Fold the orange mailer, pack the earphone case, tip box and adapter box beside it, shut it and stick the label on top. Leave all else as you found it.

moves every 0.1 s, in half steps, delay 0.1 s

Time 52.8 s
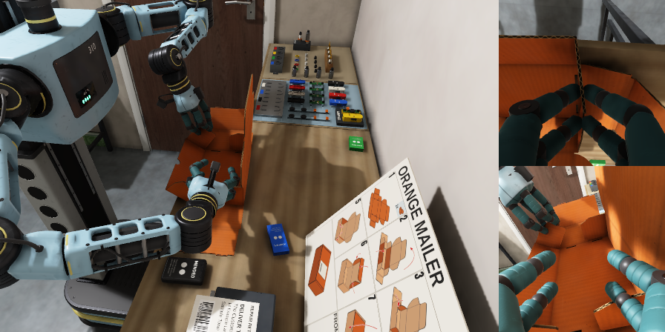C541 R479630398509526596596525485049t518467631i519533631m481533631r481467631e403601322 L466634453536593497509500600000t518507631i519493631m481495630r481506630e458575529

L552506496500500490500t500473481i500540467m500536470r500464470
L554512496498500489500t500474482
L554520496498500489500
L552528496498500489500i500539468
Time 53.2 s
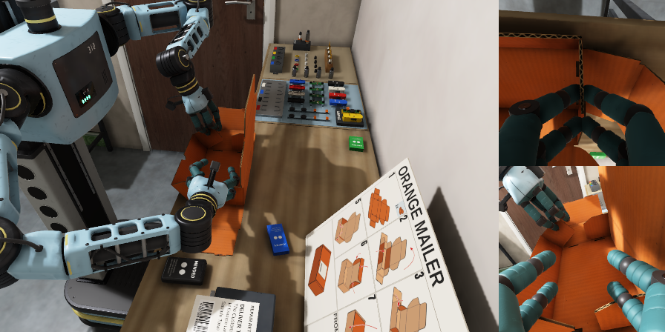C541 R478630398509526596596525485049t518467631i519533631m481535631r481467631e403601322 L474634452541591496509500600000t518506630i519494631m481495629r481505629e458575530

L541530498500500490500t500474483
Rm500513499 L527526499
hold
L506514501
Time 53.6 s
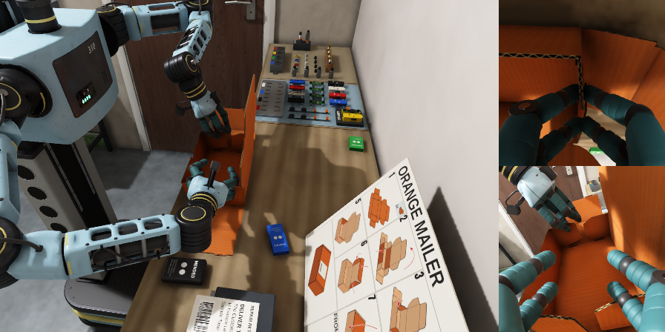C541 R479630398509526596596525485049t518467631i519533631m481534631r481467631e403601322 L479637451544590496509500600000t518506630i519494631m481495629r481505629e458577529

Rm500513500
Rm500513500
hold
Rm500512500
L504512501t500477485i500537471m500533474r500467474
L508514502t500478487i500535474m500531477r500469477
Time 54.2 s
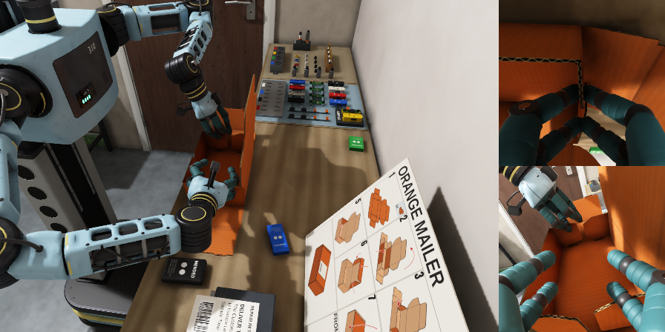C541 R479630398509526596596525485049t518467631i519533631m481534631r481467631e403601322 L479637451544590496509500600000t518506630i519494631m481495629r481505629e458577529

R500512500499500496500 L512516500t500479488i500533475m500530478r500470478
R498516502498498481500 L512518500t501480489i500532477m500529480r500471480
R496522501496496469500m500511501 L510516500m500528480r500472480
R494524501496492460500 Lt500481489i500531478m500527481r500473481
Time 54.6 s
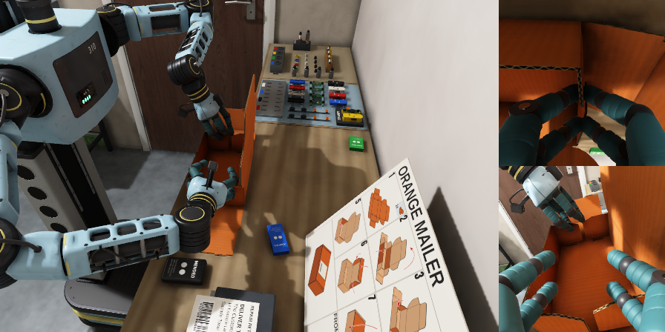C541 R478631398510526596598516485049t518467631i519533631m481534631r481467631e402601322 L481639451544590496509500600000t519506630i519494631m481495630r481505629e459577529

R494524499497492465500 L504510501t500481490i500531479
hold
L502504500t500490495i500517491m500515492r500486492
R502510500m500510500 L500496500500504500500t501500500i500500499m500501500r500499500
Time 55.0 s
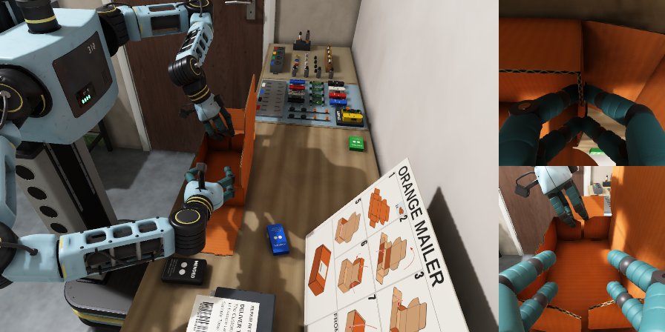C541 R477632398511526596599499489049t518467631i519533631m481535632r481467631e400602322 L481639451545589496509500600000t518506630i519494631m481495630r481505630e459577529

R504508501 L498488500500506500500t500502500i500498500m500498500r500502500
Rm500508500 L496482499t500504500i500496500m500496500r500504500e497484504
Rm500507500 L494466499t500509500i500491500m500491500r500508500
Rm500506500r500502500 L492444500t500510501i500491500m500491501r500509501
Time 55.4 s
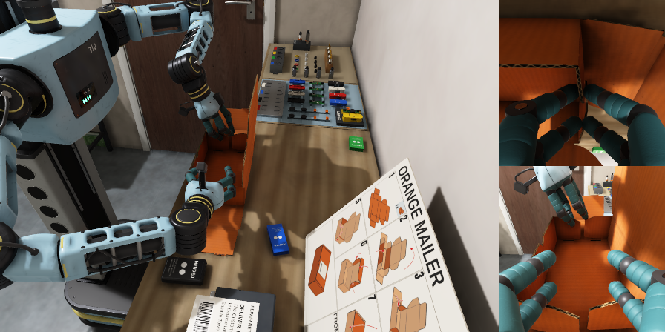C541 R477632398511526596599499489049t518467631i519533631m481536632r481465631e400602321 L481636451544589495511500599007t519511630i519489631m481491630r481510630e458575529

Rm500505500 L495428515498500508500t500507501m500492501
Rr500503500 L502424543496500520500i500497500r500505501
Rm500504500 L510436573494502529500m500497500
Rm500504500 L513456598493502535500
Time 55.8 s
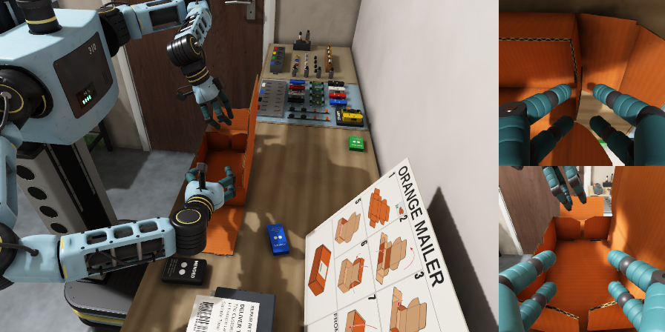C541 R477632398511526596599499489049t518467631i519533631m481536631r481465631e400602321 L480624456537593493511503599020t519518631i519482631m481483631r481517631e454571536

Rm500503500r500504500 L516478611493504537500
L515498617492502539500
Rm500503500 L515512617490502539500
Rm500502500 L515522617492502539500e433512558
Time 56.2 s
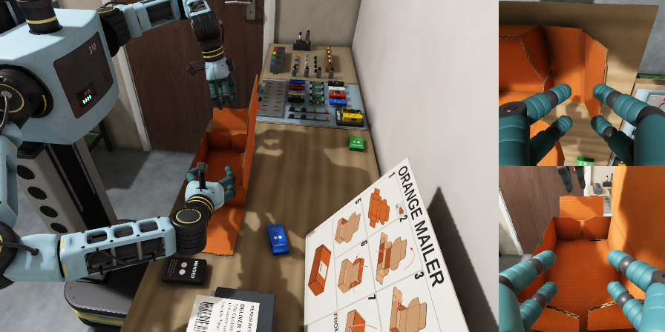C541 R477632398511526596599499489049t518467631i519533631m481535631r481466631e400602321 L482622475516598488512510599020t519518631i519482631m481482631r481518631e442573551

L515534611493502535500
Rm500502500r500504499 L515546601494502531500
L509548577495502525500
L505534546
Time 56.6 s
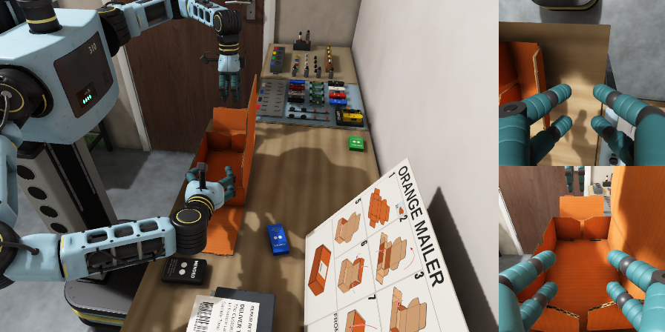C541 R478632398511526596599500489049t518467631i519533631m481534631r481467631e401602322 L484629492497598483511517598020t519518631i519482631m481482631r481518631e434575557

L502516519
Rr500503500
Rm500502501
hold
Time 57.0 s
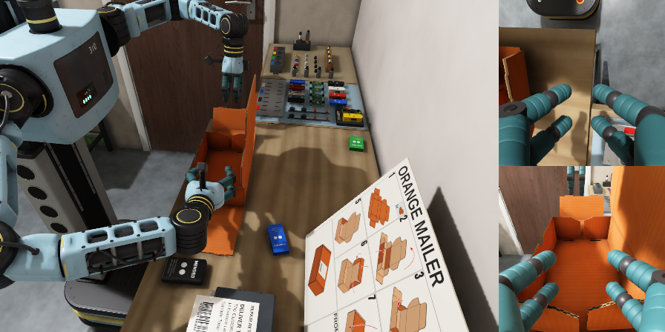C541 R478632398511526596599500489049t518467631i519533631m481533631r481467631e401602322 L484631494494598483511518598020t519518631i519482631m481482631r481518631e433576557

hold
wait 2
Rm500504500 L500498498
hold
Rr500503501
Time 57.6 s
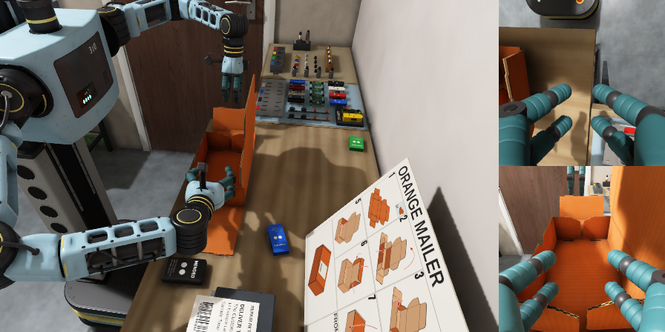C541 R478632398511526596599500489049t518467631i519533631m481532631r481467631e401602322 L484631494494598483511518598020t519518631i519482631m481482631r481518631e433576557

L498500498
hold
hold
Lr500501500
Lt500507502i500493502m500493502r500507502
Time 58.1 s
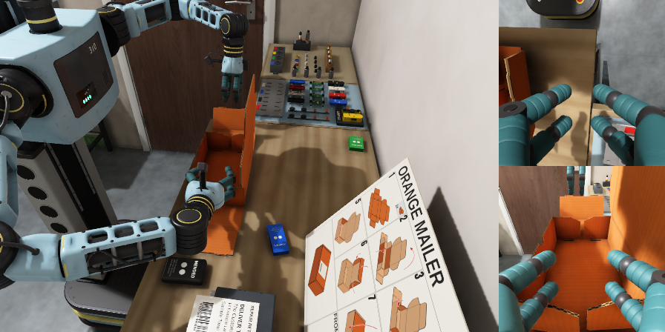C541 R478632398511526596599500489049t518467631i519533631m481533631r481467632e401602322 L484631494494598483511518598020t519518631i519482631m481482631r481518631e433576557

Rm500504501r500503499 Lt500522504i500477504m500477504r500523504
Lt500536502i500462502m500462502r500538502
Rm500505501 Lt500537498i500459498m500459498r500541498
Lt500527496
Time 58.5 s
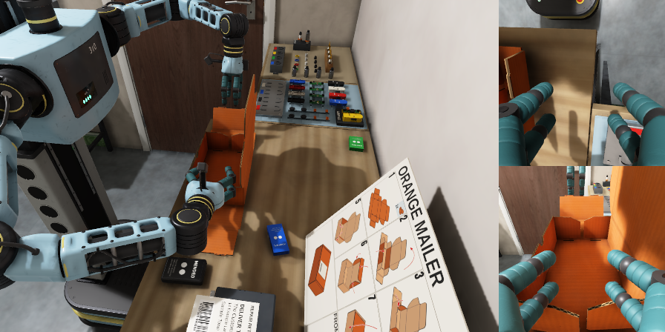C541 R478632398511526596599500489049t518467631i519533631m481533631r481467631e401602322 L484631494494598483511518598085t519552634i519450635m481450634r481550635e433576557

Lr500516496
Rm500504500
Li500497499
Rr500502500 L500502500t500495500i500504500m500505500r500496500
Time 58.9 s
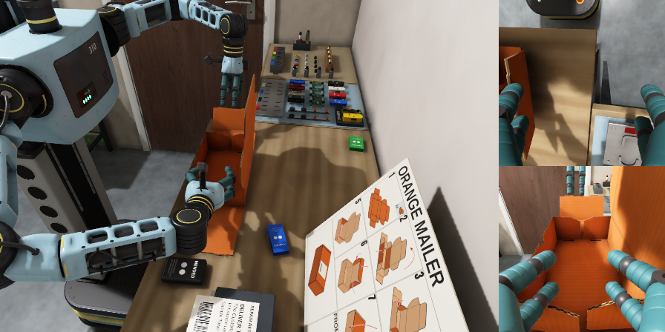C541 R478632398511526596599500489049t518467631i519533631m481533631r481467631e401602322 L484631494494598483511518598112t519565631i519435631m481435631r481565631e433576557

R500504500 L500514502496500501500t500495500i500504500m500505500
R500502500 L500526500494500501500i500504500m500505500r500495500
L498534487489500502500t500496500i500504500m500504500r500496500
Rm500504500 L497534473488498500500t500496500i500504500m500504500r500496500
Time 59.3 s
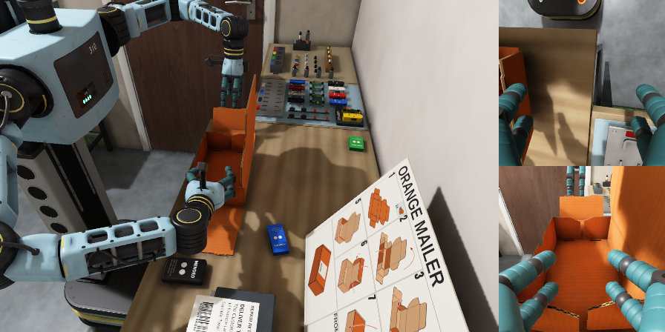C541 R478632398511526596599500489049t518467631i519533631m481534631r481467631e401602322 L484634494494598480510521597104t519560631i519440632m481441631r481560631e433577558

L494528460485498501500t500496500m500504500r500496500
R498504500 L493522454484500501500t500496500i500503500m500504500r500496500
Rr500501500 L492512449483500503500t500496500i500503500m500504500r500496500
Rm500502500 L494506450481500502500t500496500i500503500m500504500
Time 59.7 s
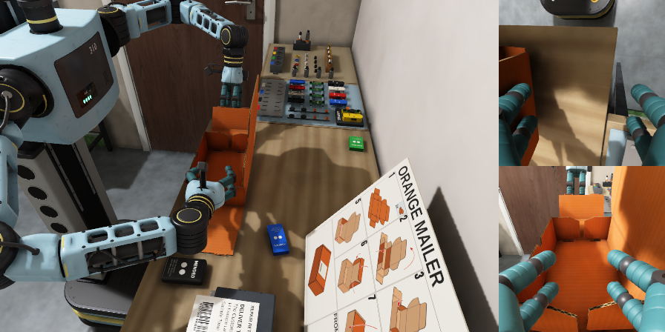C541 R478632398511526596599500489049t518467631i519533631m481535631r481467631e401602321 L483638487493596472510529595094t519554631i519444632m481446631r481555632e434579557

Rm500501500 L492502447479498502500t500496500i500503500m500504500r500497500
L492500447477498502500t500496500i500503500m500504500r500497500
L493498452477498502500t500496500i500503500m500504500r500497500
Rm500500501 L495496456475500503500t500496500i500502500m500504500r500497500
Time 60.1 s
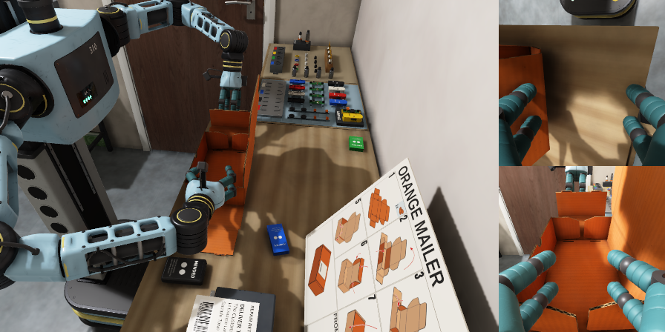C541 R478632398511526596599500489049t518467631i519533631m481535631r481467631e400602321 L482638478492591460508540591084t519549631i519449632m481450631r481552632e435580556

L496496460475500501500t500496500i500503500m500504500r500497500
Rm500499500 L496496460475500501500t500496500i500502500m500504500r500497500e502500498
Rm500499500 L494498458479498502500t500496497i500502499m500504499r500496499e505500497
L493498454481498502500t500496495i500502499m500504497
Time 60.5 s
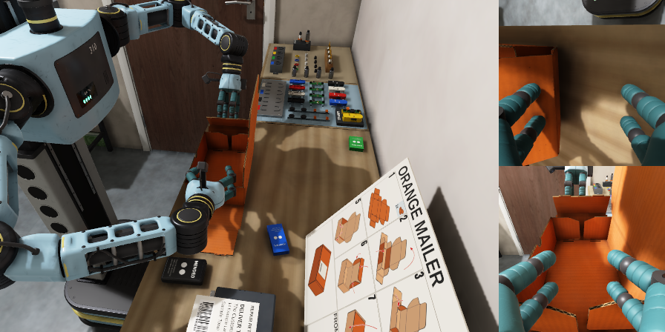C541 R478632398511526596599500489049t518467631i519533631m481534631r481467631e401602321 L482637471491585448508553585075t519544631i519453632m481455631r481548631e436581556

L492500447483500503500t500495491i500503500m500505494r500496500
Rm500499500 L491502441485500501500t500495491i500504496m500506491r500495496
L492504439489500502500t500495492i500505494m500505491r500494494
L492506439492500500500t500494493i500505491m500505492r500494491
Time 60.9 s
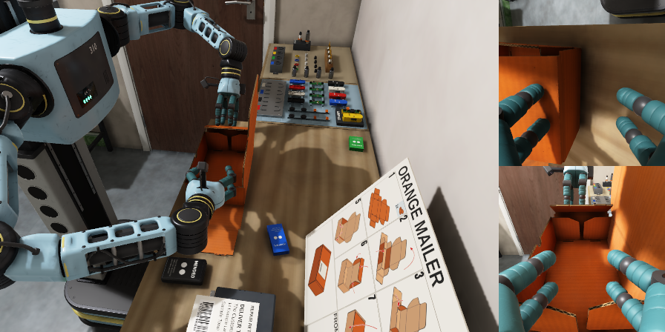C541 R478632398511526596599500489049t518467631i519533631m481534631r481467631e401602321 L481637462490580441507560580064t519538620i519458628m481461623r481542628e439582553

L491508441t500493494i500505491m500506493r500495491
L493510442t500493494i500505492m500506494r500495492
L493510445502500500500t500494495i500506493m500507494r500494493
L494510450504500499500t500496496i500507494m500506495r500493494
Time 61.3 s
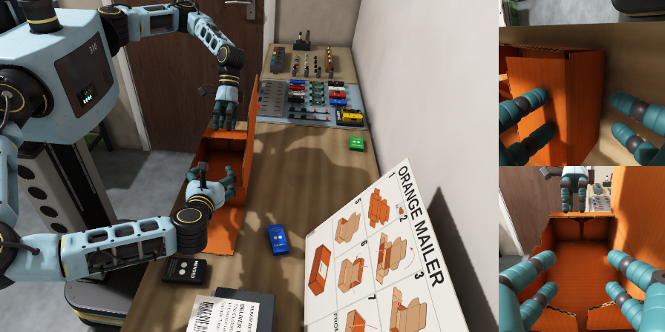C541 R478632398511526596599500489049t518467631i519533631m481533631r481467631e401602321 L479639452490579439507562579048t519529613i519465619m481468615r481536619e444584549

L496514458513500498500t500497497i500507494m500502498r500493494
Rr500502499 L496518467523500496500t500497498i500506495m500498502r500494495
L498526479533500496500t500497498i500504496r500496496e545480448
L498532489542500496500t500496499i500503497r500497497e546478442
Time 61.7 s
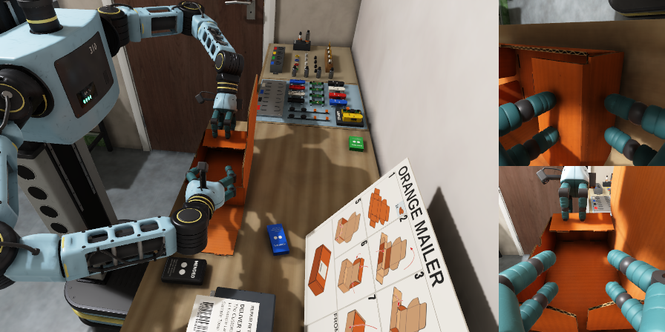C541 R478632398511526596599500489049t518467631i519533631m481533631r481467631e401602321 L479642446491585448508553585036t519525610i519472612m481470614r481528612e450583542

Rr500502500 L498534498546502495500t500496500i500500499m500499501r500498498
L500534502548502493500t500501500i500499501r500497498
Rm500499500 L501532504544502493500r500497498
L501530506542500494500t500502500r500497498
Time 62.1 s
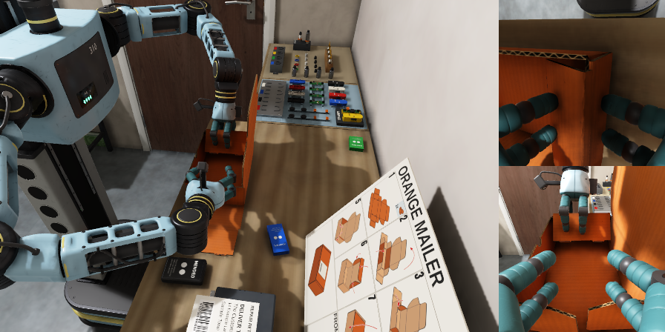C541 R478632398511526596599500489049t518467631i519533631m481533631r481467631e400602321 L479647447493596471510529595035t519524609i519473612m481469615r481525610e456580533

L500526508536500495500r500497499
L498524510529500496500t500498499i500504499m500504499r500497499
Rr500502501 L500520510521502496500t500497498i500506497m500506498r500496498
L500516510517502497500t500497498m500507497
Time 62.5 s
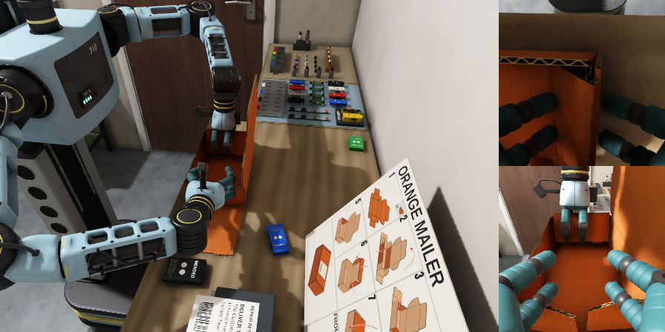C541 R478632398511526596599500489049t518467631i519533631m481532631r481467631e400602321 L479651448495599489511511599032t519523608i519474611m481472614r481522608e460579526

L500512510513500498500t500497499i500505498m500506497r500497498
Rm500501500 L500510512508500500500t500497500m500506497r500497499
L500512510i500505499r500497499
L500512508t500498499i500505498m500505497
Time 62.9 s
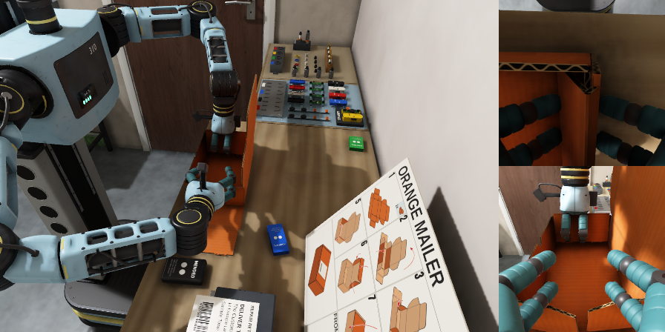C541 R478632398511526596599500489049t518467631i519533631m481533631r481467632e400602321 L479653449496600495511506599026t519519607i519477609m481476612r481518607e461579524

Lt500498499m500505498r500498499
Rr500502499 Lt500495499i500506497m500507496r500495498
L499504504t500494498i500507497m500507495r500493498
L499504504t500494498i500507497m500507495r500493498
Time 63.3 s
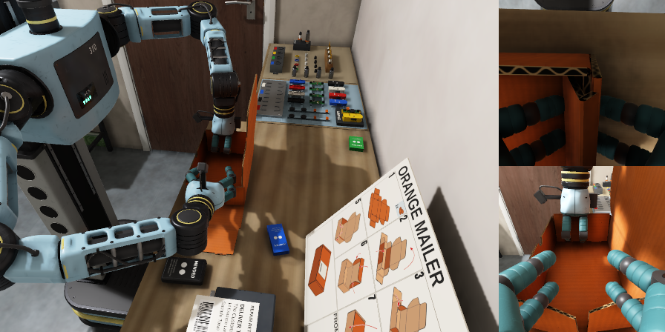C541 R478632398511526596599500489049t518467631i519533631m481533631r481467631e400602321 L479654450496600495511505599018t519515606i519481606m481480609r481515606e461579523

Lt500495499i500507497m500506495r500493498
Lt500496499i500507497m500506496
Li500508496r500494497
Lt500497498m500507496r500494497
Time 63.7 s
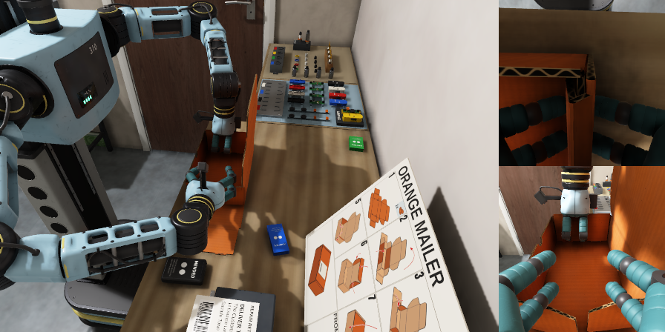C541 R478632398511526596599500489049t518467631i519533631m481533631r481468631e401602321 L479654450495600495511505599014t519512606i519482606m481481608r481512605e461579524

Lt500496498i500509495m500507495r500493496
Rr500501500 Lm500507495
Lt500496498i500509495m500507495r500493496
Li500509494m500507495r500492496
